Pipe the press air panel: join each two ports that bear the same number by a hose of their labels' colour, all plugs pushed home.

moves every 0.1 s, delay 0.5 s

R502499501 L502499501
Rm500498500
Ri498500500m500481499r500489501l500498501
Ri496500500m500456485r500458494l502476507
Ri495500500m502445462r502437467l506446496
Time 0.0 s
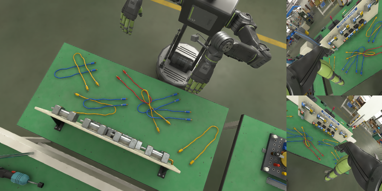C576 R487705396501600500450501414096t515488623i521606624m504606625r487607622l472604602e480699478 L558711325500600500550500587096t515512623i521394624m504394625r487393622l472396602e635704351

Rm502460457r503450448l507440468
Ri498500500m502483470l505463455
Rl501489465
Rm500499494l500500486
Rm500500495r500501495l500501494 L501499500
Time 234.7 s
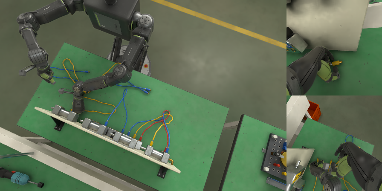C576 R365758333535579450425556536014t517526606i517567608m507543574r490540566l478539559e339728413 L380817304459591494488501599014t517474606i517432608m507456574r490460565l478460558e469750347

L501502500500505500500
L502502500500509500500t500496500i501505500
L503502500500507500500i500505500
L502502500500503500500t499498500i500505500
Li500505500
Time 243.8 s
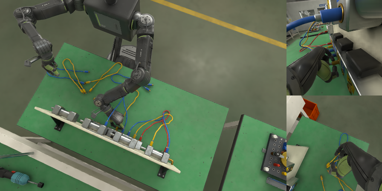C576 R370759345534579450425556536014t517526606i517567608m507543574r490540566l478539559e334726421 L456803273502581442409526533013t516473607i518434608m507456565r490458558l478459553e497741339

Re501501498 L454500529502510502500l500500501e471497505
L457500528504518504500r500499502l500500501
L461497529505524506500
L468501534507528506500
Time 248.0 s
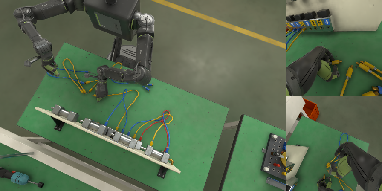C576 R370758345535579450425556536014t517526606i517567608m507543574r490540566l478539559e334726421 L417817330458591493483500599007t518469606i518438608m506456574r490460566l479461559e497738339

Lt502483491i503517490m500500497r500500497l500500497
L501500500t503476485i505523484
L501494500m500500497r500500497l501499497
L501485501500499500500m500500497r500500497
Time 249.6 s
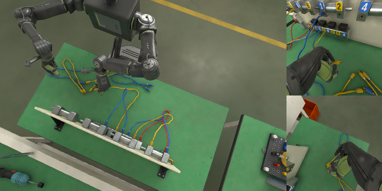C576 R370759345535579450425556536014t517526606i517567608m507543574r490540566l478539559e334726421 L430782333457590497455481587001t518466606i519443607m506456563r490459557l478459552e512718342

L539481470507487504500t501487493i503513493m500499498r500499498
L538485468507487504500t500490494i502510494r500499499
L535489464506487505500m500501500
L532494461506486505500i502511494m500500501
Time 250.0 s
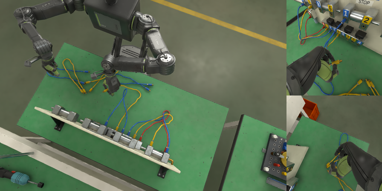C576 R370758345535579450425556536014t517526606i517567608m507543574r490540566l478539559e334727421 L447770325452588498440469574001t519465606i519443607m506455563r490458556l478458551e531715348

L526503457506486505500
L518510455505487505500
L510513456504488505500t502488494i502512493r500500501l500500501e487504491
L503511460504489505500t502486492i503514491
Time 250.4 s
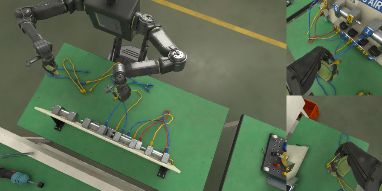C576 R370758345534579450425556536014t517526606i517567608m507543574r490540566l478539559e334727421 L463763310446584497430457558002t518466606i521443608m506455561r490457555l478458550e543719353

L499506472502493504500t502483490i503516489
L497503484500496502500t502481489i504518488l501500500
L497499493
L498498497t501486493i502514492m500500499r499499499l500500499
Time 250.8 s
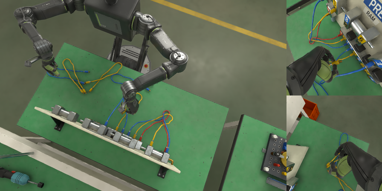C576 R370758345534579450425555536014t517526606i517567608m507543574r490540566l478539559e334726421 L472767291440580494425447539002t518466606i518443608m506454562r490457555l478458550e542722351

Lt501490495i502510494
L499499501
L499499501i501511494m500500501l501500500
hold
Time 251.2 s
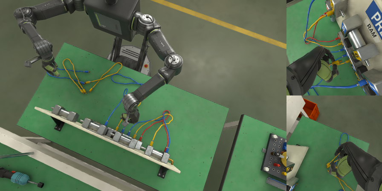C576 R370759345534579450425556536014t517526606i517567608m507543574r490540566l478539559e334726421 L471769281438578491424443532002t518466606i519443607m506454562r490457556l478458551e537722348

hold
hold
hold
hold
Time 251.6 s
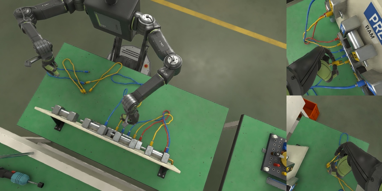C576 R370758345534579450425556536014t517526606i517567608m507543574r490540566l478539559e334726421 L471769281438578491424443532002t518466606i520443607m506454561r489456555l478458550e536722348

L499498502
L498498503
hold
hold
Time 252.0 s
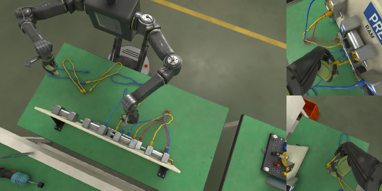C576 R370758345534579450425556536014t517526606i517567608m507543574r490540566l478539559e334726421 L471769281438578491424443532002t518466606i519443608m506454562r489456555l478458550e536722348

hold
hold
L498499494501497493500
L495499486501494486500
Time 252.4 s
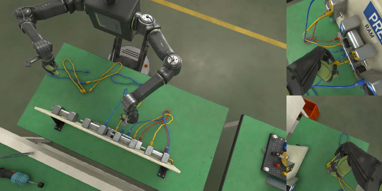C576 R370758345534579450425556536014t517526606i517567608m507543574r490540566l478539559e334726421 L471769281438578491424443532002t518466606i519443608m506454562r489456555l478458550e536722348

L492498484500493482500t502488494i503512493l500500501
L492497486500493483500
L495497492500495490500t502485492i503514491
Lt501489495i502510494
